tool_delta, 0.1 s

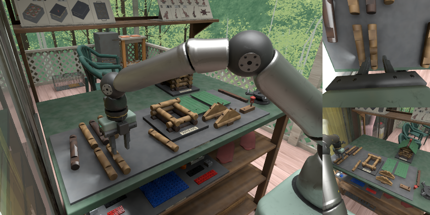R -138 431 564, 0 100 0, 80 0 60, 37. Camera 504, 0 44 90, 100 0 0

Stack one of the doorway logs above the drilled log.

R496491505500500505500
